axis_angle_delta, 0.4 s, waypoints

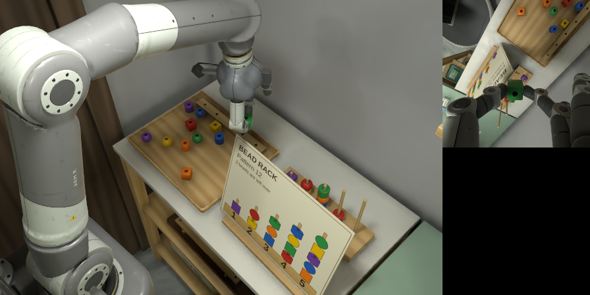R 545 -1 330, 8 -3 -100, 89 45 5, 23, tips 0 -26 175, 30 106 172, 0 20 178, -30 95 176. Base. Camera -20 -485 1116, 45 45 -77, 67 -74 -5

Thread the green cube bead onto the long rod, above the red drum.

position: 4.7 -10.3 -2.8; rotation: -0.01 -0.01 -1.00 10.7; gripper: 0.8; thumb: 0.0 0.9 -0.3; index: 0.0 0.2 -0.1; middle: 0.0 -1.4 -0.6; ring: 0.0 0.0 0.0
base: 0.1 0.0 0.0
